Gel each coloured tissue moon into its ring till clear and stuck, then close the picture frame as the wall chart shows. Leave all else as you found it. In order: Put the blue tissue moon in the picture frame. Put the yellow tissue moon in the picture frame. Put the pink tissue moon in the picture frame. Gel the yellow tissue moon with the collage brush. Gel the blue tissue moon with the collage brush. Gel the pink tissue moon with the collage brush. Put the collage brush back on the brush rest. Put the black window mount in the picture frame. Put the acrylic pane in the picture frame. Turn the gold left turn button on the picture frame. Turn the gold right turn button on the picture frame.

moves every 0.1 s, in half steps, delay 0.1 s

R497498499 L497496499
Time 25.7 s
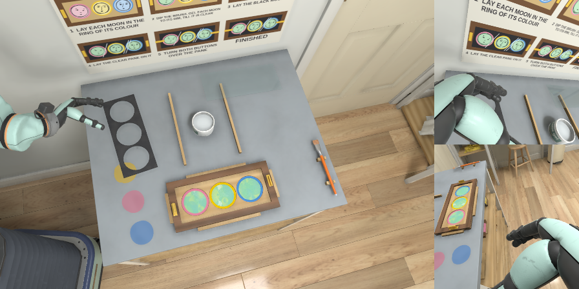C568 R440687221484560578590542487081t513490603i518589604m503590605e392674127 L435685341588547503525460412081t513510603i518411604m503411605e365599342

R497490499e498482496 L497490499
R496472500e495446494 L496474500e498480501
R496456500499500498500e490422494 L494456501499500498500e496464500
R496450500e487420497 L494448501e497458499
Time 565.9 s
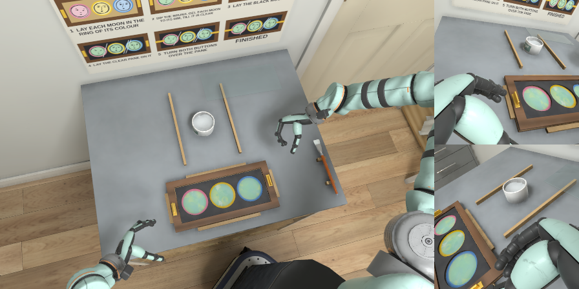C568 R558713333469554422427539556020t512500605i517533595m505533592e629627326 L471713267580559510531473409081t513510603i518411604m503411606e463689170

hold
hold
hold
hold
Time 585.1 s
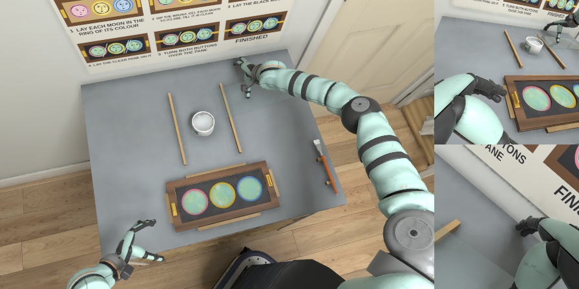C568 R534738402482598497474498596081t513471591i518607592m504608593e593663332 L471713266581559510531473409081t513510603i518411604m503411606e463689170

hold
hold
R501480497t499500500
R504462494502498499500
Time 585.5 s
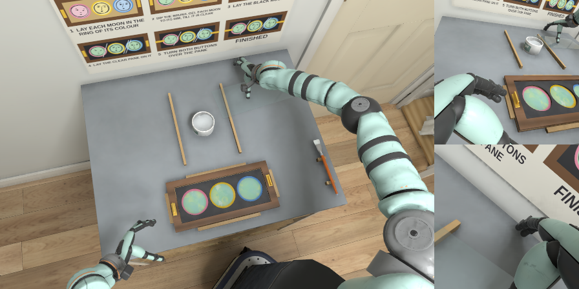C568 R534737402482598497474498596081t512471591i518607592m504608593e594662332 L471713266581558510531473409081t513510603i518411604m503411606e463689170

R516454479502494499500t501500500
R530454461501490502500t501500500
R540464446501488502500
R544476440500486500500e565458497
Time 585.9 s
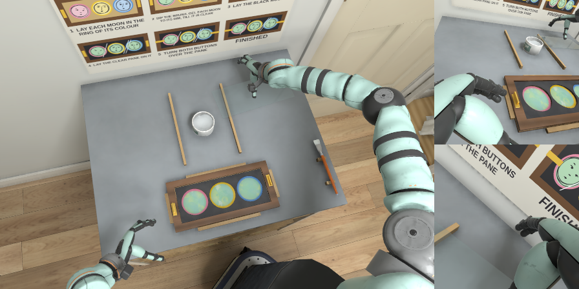C568 R539729395482598498467496595081t513471591i518607592m504608593e608653333 L471713266581558510531473409081t513510603i518411604m503411606e463689170

R538484450499488498500
R525488465497492499500
R511494481498496501500
hold
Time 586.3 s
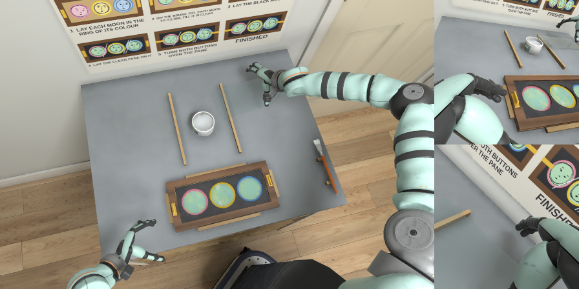C568 R545727387483598496462497592081t513471591i518607592m504608593e616647332 L471713266581559510531473409081t513510603i518411604m503411606e463689170

hold
hold
R503496496
hold
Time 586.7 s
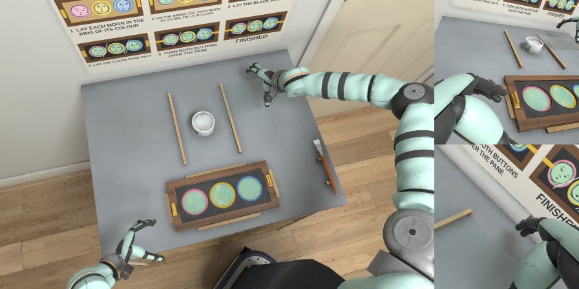C568 R545727387483598496462497592081t513471591i518607592m504608593e616647332 L471713267581559510531473409081t513510603i518411604m503411606e463689170

hold
hold
hold
hold
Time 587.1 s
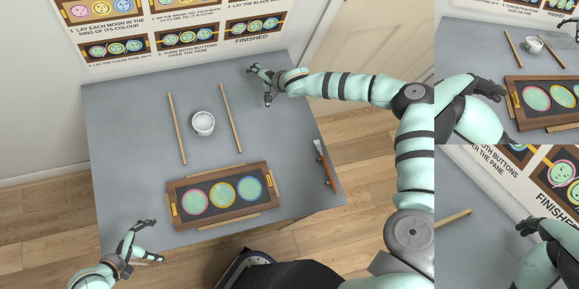C568 R545727387483598496462497592081t513471591i518607592m504608593e616647332 L471713267580559510531473409081t513510603i518411604m503411606e463689170

hold
hold
hold
hold
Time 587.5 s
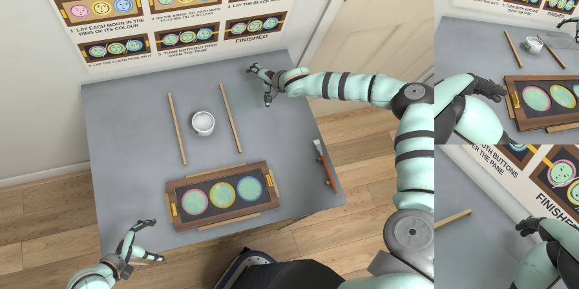C568 R545727387483598496462497592081t513471591i518607592m504608593e616647332 L471713267580559510531473409081t513510603i518411604m503411606e463689170

hold
hold
hold
hold
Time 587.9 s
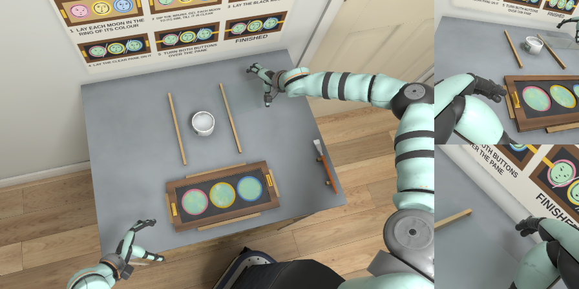C568 R545727387483598496462497592081t513471591i518607592m504608593e616647332 L471713267580559510531473409081t513510603i518411604m503411606e463689170

hold
hold
hold
hold
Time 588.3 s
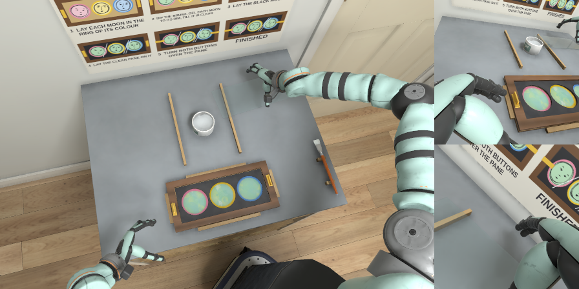C568 R545727387483598496462497592081t513471591i518607592m504608593e616647332 L471713267580559510531473409081t513510603i518411604m503411606e463689170

hold
hold
hold
hold
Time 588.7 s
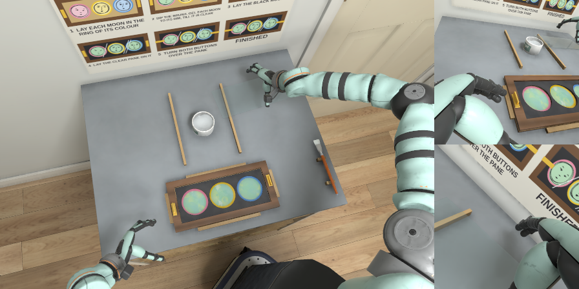C568 R545727387483598496462497592081t513471591i518607592m504608593e616647332 L471713267580559510531473409081t513510603i518411604m503411606e463689170

hold
hold
hold
hold
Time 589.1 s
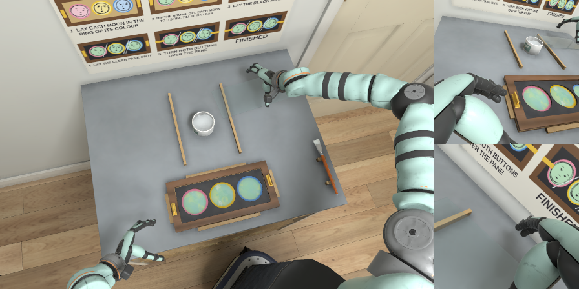C568 R545727387483598496462497592081t513471591i518607592m504608593e616647332 L471713267580559510531473409081t513510603i518411604m503411606e463689170

hold
hold
hold
hold
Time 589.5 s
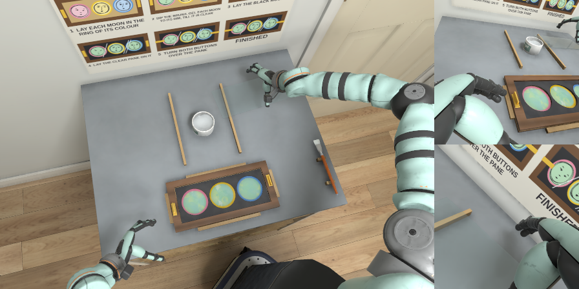C568 R545727387483598496462497592081t513471591i518607592m504608593e616647332 L471713267580559510531473409081t513510603i518411604m503411606e463689170

hold
hold
R499510503
R496524506
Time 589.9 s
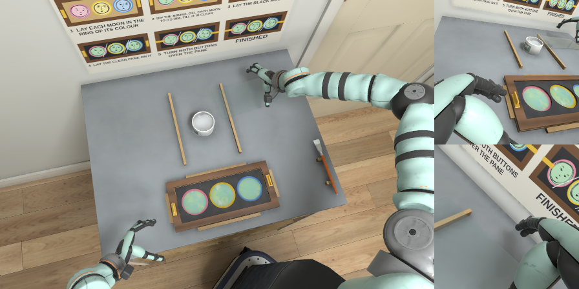C568 R545728388483598496461497592081t513471591i518607592m504608593e615648332 L471713266580559510531473409081t513510603i518411604m503411606e463689170

R496528506
R498528505
R498526501
R499522498
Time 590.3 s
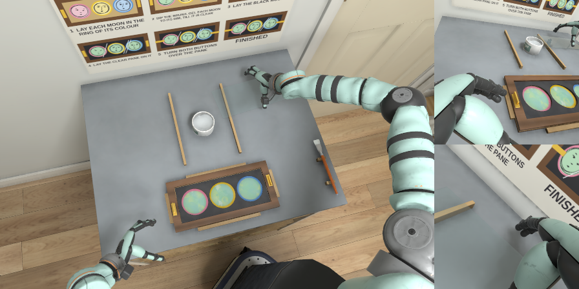C568 R544734389483598496461497592081t513471591i518607592m504608593e613652333 L471713267580559510531473409081t513510603i518411604m503411606e463689170

R501518497
R501516497
R501508497
hold
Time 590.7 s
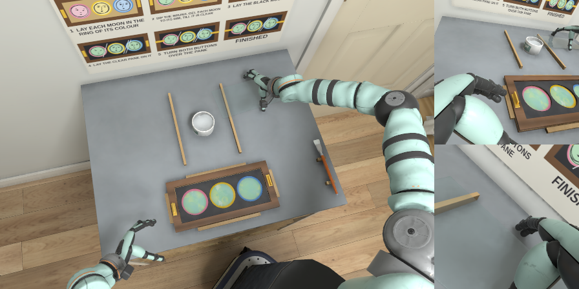C568 R544739389483598496461497592081t513471591i518607592m504608593e611656332 L471713267580559510531473409081t513510603i518411604m503411606e463689170

R501496497
hold
hold
hold
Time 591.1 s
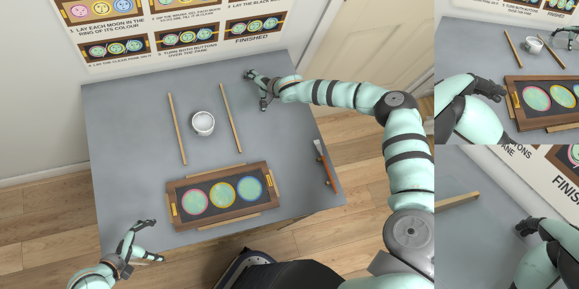C568 R544739389483598496461497592081t513471591i518607592m504608593e611656332 L471713266580559510531473409081t513510603i518411604m503411606e463689170

hold
hold
hold
hold
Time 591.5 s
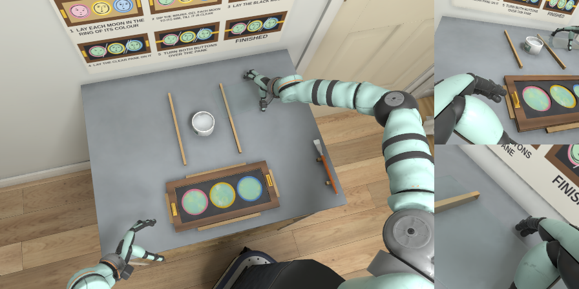C568 R544739389483598496461497592081t513471591i518607592m504608593e611656332 L471713267580559510531473409081t513510603i518411604m503411606e463689170

hold
hold
hold
hold
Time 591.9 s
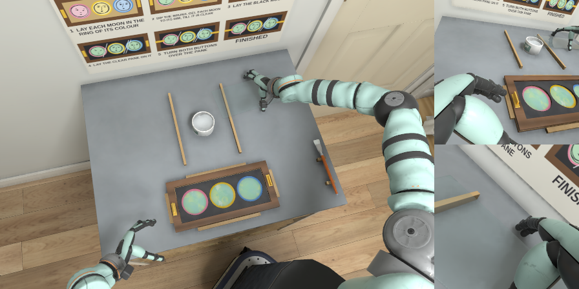C568 R544739389483598496461497592081t513471591i518607592m504608593e611656332 L471713267581559510531473409081t513510603i518411604m503411606e463689170

hold
hold
hold
hold
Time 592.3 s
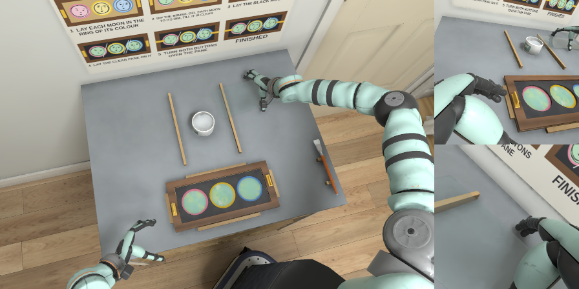C568 R544739389483598496461497592081t513471591i518607592m504608593e611656332 L471713267580559510531473409081t513510603i518411604m503411606e463689170

hold
hold
hold
hold
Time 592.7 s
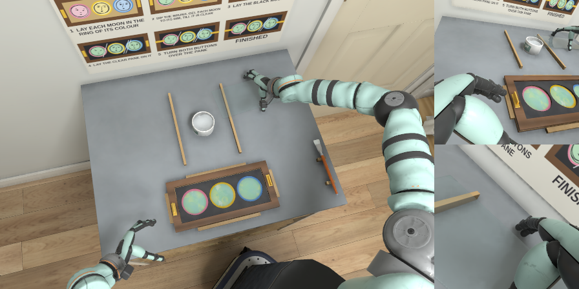C568 R544739389483598496461497592081t513471591i518607592m504608593e611656332 L471713267580559510531473409081t513510603i518411604m503411606e463689170

hold
hold
hold
hold
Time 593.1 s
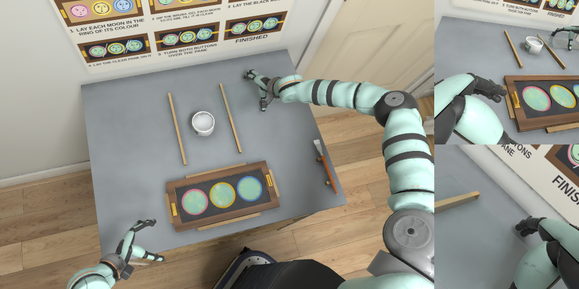C568 R544739389483598496461497592081t513471591i518607592m504608593e611656332 L471713267580559510531473409081t513510603i518411604m503411606e463689170

hold
hold
hold
hold
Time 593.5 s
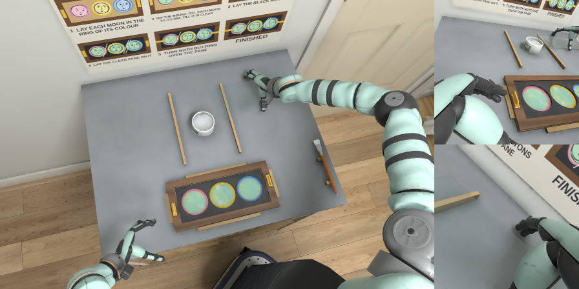C568 R544739389483598496461497592081t513471591i518607592m504608593e611656332 L471713267580559510531473409081t513510603i518411604m503411606e463689170

hold
hold
hold
hold
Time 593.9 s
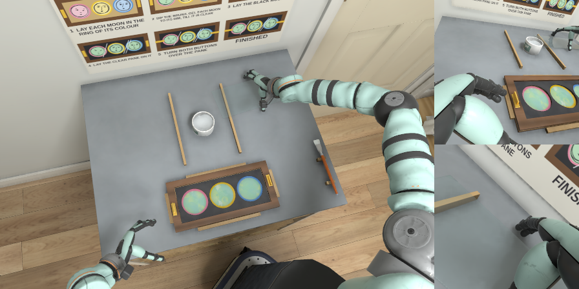C568 R544739389483598496461497592081t513471591i518607592m504608593e611656332 L471713267580559510531473409081t513510603i518411604m503411606e463689170

hold
hold
hold
hold
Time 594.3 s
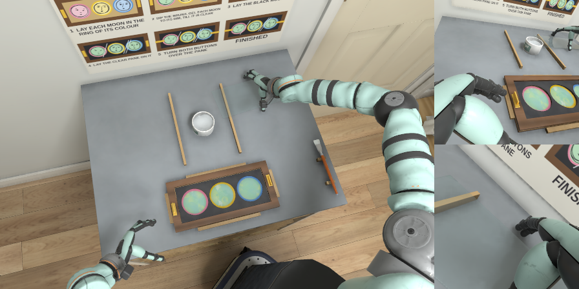C568 R544739389483598496461497592081t513471591i518607592m504608593e611656332 L471713267581559510531473409081t513510603i518411604m503411606e463689170

hold
hold
hold
hold
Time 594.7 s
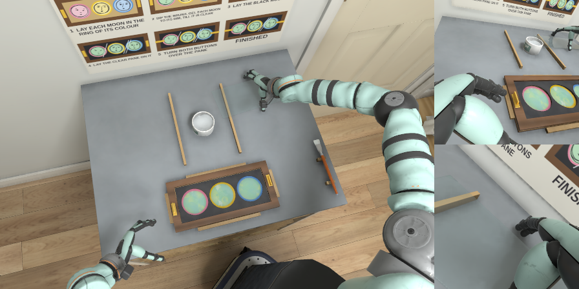C568 R544739389483598496461497592081t513471591i518607592m504608593e611656332 L471713267580559510531473409081t513510603i518411604m503411606e463689170

hold
hold
hold
hold
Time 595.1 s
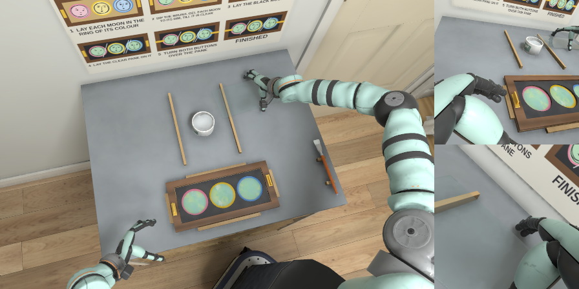C568 R544739389483598496461497592081t513471591i518607592m504608593e611656332 L471713267581559510531473409081t513510603i518411604m503411606e463689170

hold
hold
Rt500503502i500496503m500497502
Rt500508506i500490507m500492506
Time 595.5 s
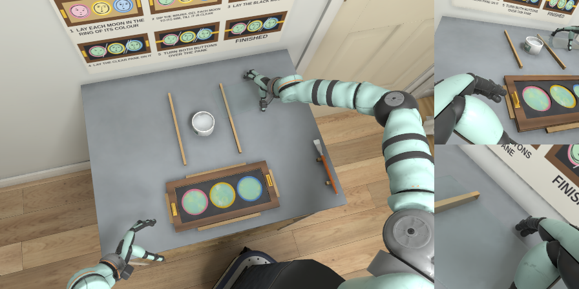C568 R544739389483598496461497592081t513471592i518607593m504607594e611656332 L471713267580559510531473409081t513510603i518411604m503411606e463689170

Rt500512508i500487509m500488509
Ri500487508m500488508
Rt500504503i500498501m500494503
Rt500496497i500495502m500499500
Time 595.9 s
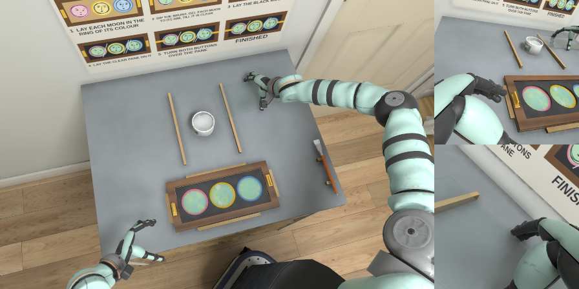C568 R544739389483598496462497592081t513478597i518598600m504597602e611656332 L471713266580559510531473409081t513510603i518411604m503411606e463689170

Rt500501500i500492503m500498500
Rt500508503i500489504m500496500
Rt500512506i500490504m500496501
Rt500513506i500488505m500494502
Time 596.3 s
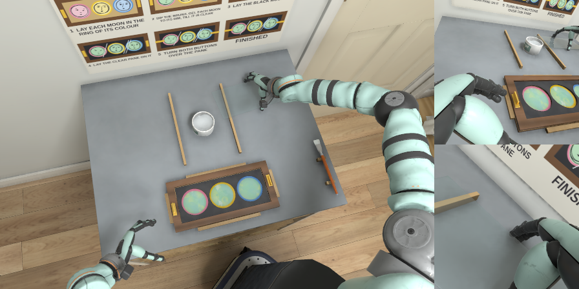C568 R544739389483598496462497592081t513478597i518595601m504595602e611656332 L471713266581559510531473409081t513510603i518411604m503411606e463689170

Rt500513505i500487505m500494502
R499498498
Rt499512504
hold
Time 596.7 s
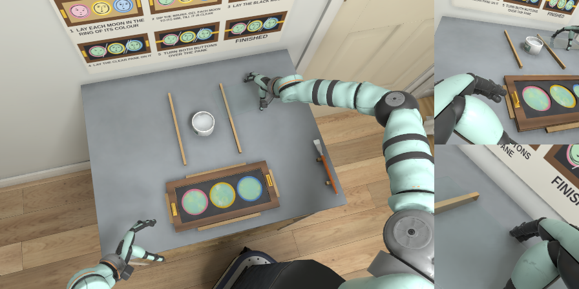C568 R544739389483598496462497592081t513480598i518596601m504595602e611656332 L471713266580559510531473409081t513510603i518411604m503411606e463689170

hold
hold
hold
hold
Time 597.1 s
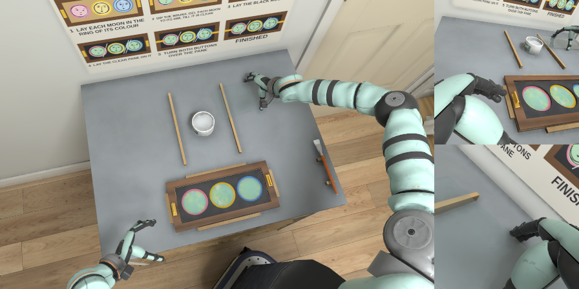C568 R544739389483598496462497592081t513480598i518596601m504595602e611656332 L471713266580559510531473409081t513510603i518411604m503411606e463689170

hold
hold
hold
hold
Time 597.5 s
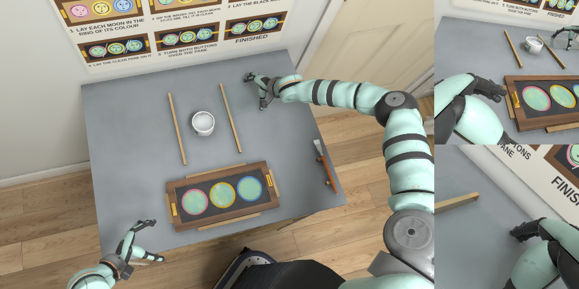C568 R544739389483598496462497592081t513480598i518596601m504595602e611656332 L471713266580559510531473409081t513510603i518411604m503411606e463689170

hold
hold
hold
hold
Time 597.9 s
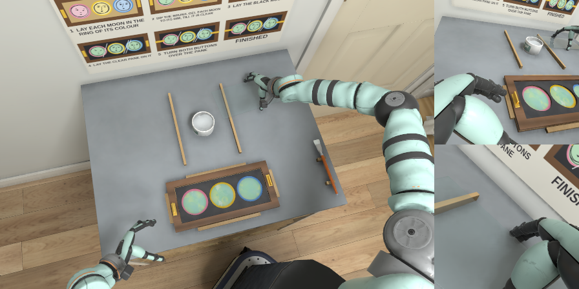C568 R544739389483598496462497592081t513480598i518596601m504595602e611656332 L471713266580559510531473409081t513510603i518411604m503411606e463689170

hold
hold
hold
hold
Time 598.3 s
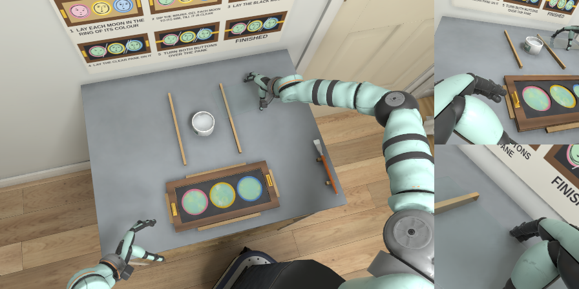C568 R544739389483598496462497592081t513480598i518596601m504595602e611656332 L471713266580559510531473409081t513510603i518411604m503411606e463689170

hold
hold
hold
hold
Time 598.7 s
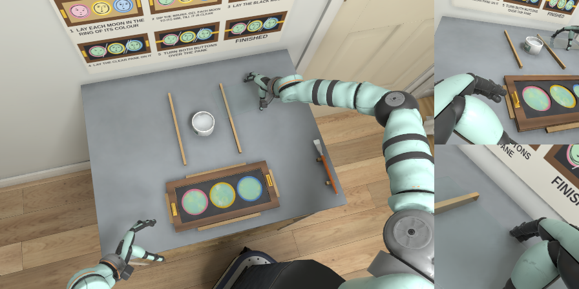C568 R544739389483598496462497592081t513480598i518596601m504595602e611656332 L471713266580559510531473409081t513510603i518411604m503411606e463689170

hold
hold
hold
hold
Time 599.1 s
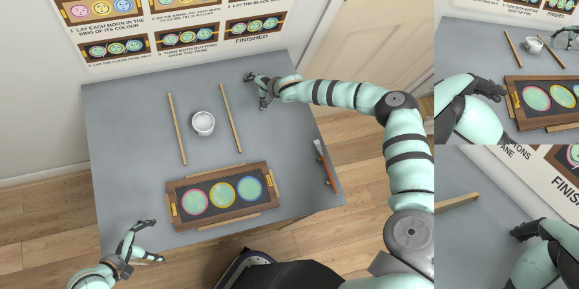C568 R544739389483598496462497592081t513480598i518596601m504595602e611656332 L471713266580559510531473409081t513510603i518411604m503411606e463689170

hold
hold
hold
hold
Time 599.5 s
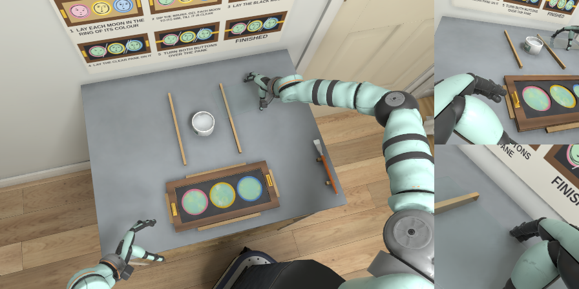C568 R544739389483598496462497592081t513480598i518596601m504595602e611656332 L471713266580559510531473409081t513510603i518411604m503411606e463689170

Rt498512504i499486504m501493501
hold
hold
hold
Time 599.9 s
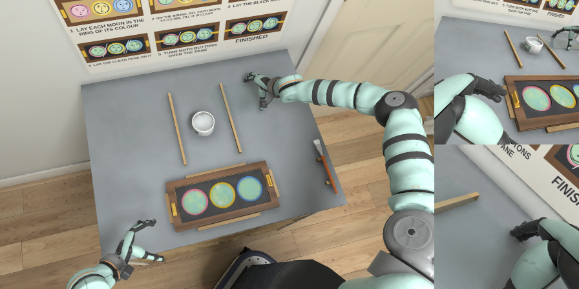C568 R544739389483598496462497592081t513480598i518596601m504595602e611656332 L471713266580559510531473409081t513510603i518411604m503411606e463689170

hold
hold
hold
hold
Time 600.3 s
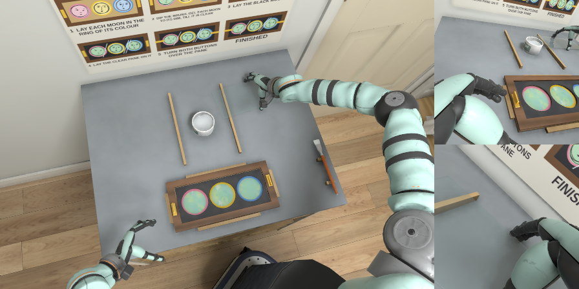C568 R544739389483598496462497592081t513480598i518596601m504595602e611656332 L471713266580559510531473409081t513510603i518411604m503411606e463689170

hold
hold
hold
hold
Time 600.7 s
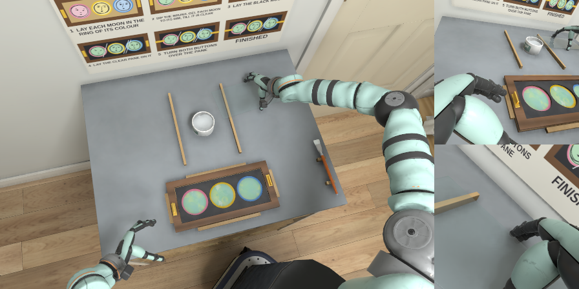C568 R544739389483598496462497592081t513480598i518596601m504595602e611656332 L471713266580559510531473409081t513510603i518411604m503411606e463689170

hold
hold
R501484497
R502470495501500497500
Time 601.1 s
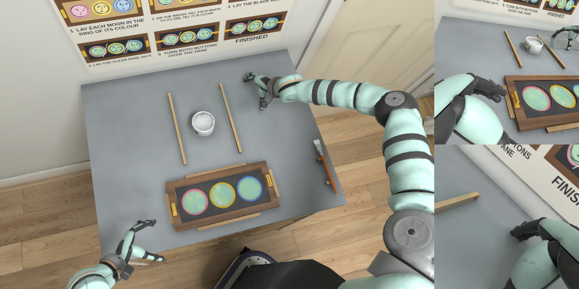C568 R544738389483598496462497592081t513480598i518596601m504595602e611655332 L471713267581559510531473409081t513510603i518411604m503411606e463689170

R503456487502502495500
R503448479502504495500
R503452479502506495500
R503462483502506495500
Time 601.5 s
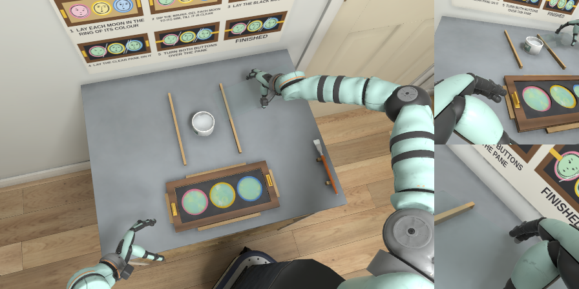C568 R545729386487599498464497593081t512480598i518595601m504595602e615649332 L471713266581559510531473409081t513510603i518411604m503411606e463689170

R502478490500502496500t500512504m500493502
R502490495499500498500
hold
R501496497
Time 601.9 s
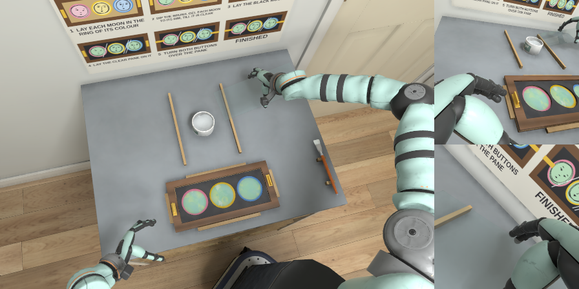C568 R545726385488599498465498594081t512480598i518595601m504595602e616648332 L471713267581559510531473409081t513510603i518411604m503411606e463689170

hold
hold
hold
hold
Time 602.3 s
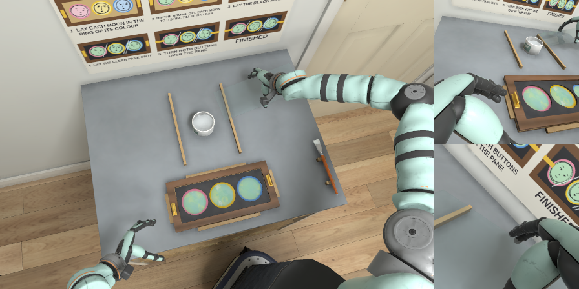C568 R545726385488599498465498594081t512480598i518595601m504595603e616648332 L471713267580559510531473409081t513510603i518411604m503411606e463689170

Rt501512504i498488504
hold
Rt500509503i500490503m499493502
Rt500509502i501495502
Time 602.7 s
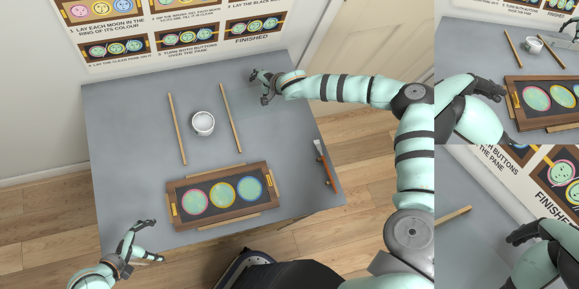C568 R545726385488599498465498594081t513492602i516583605m504588604e616648332 L471713266580559510531473409081t513510603i518411604m503411606e463689170

Rt500497500i501508498m499503500
hold
hold
Rt500496500
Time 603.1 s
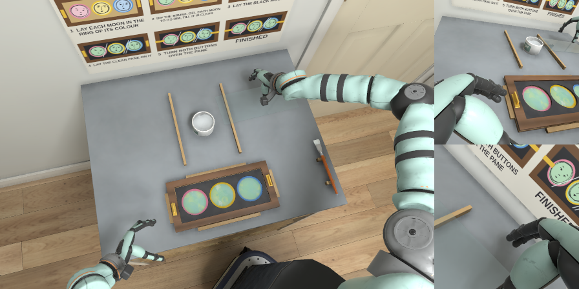C568 R545726385488599498465498594081t513490603i517590604m503590604e616648332 L471713267581559510531473409081t513510603i518411604m503411606e463689170

hold
hold
hold
hold
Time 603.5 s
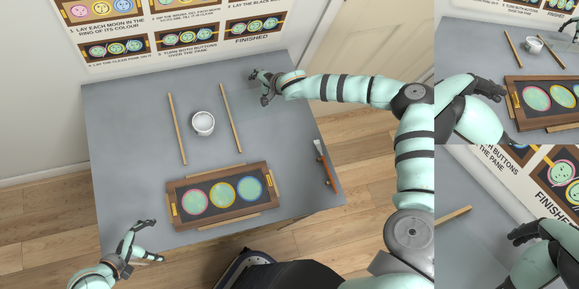C568 R545726385488599498465498594081t513488602i517590603m503591604e616648332 L471713267581559510531473409081t513510603i518411604m503411606e463689170

hold
hold
hold
hold
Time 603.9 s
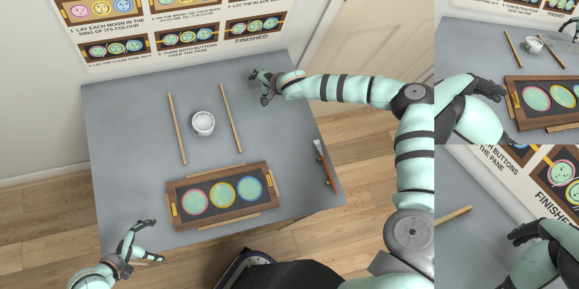C568 R545726385488599498465498594081t513488603i517590603m503591604e616648332 L471713267581559510531473409081t513510603i518411604m503411606e463689170

hold
hold
hold
hold
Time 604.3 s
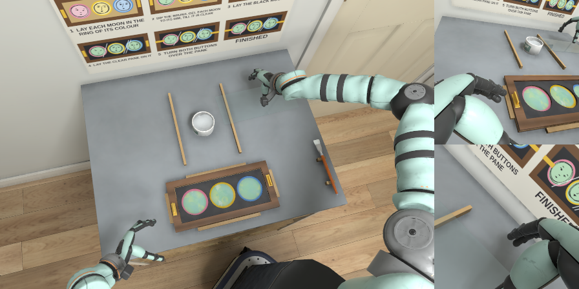C568 R545726385488599498465498594081t513488603i517590603m503591604e616648332 L471713267580559510531473409081t513510603i518411604m503411606e463689170

hold
hold
hold
hold
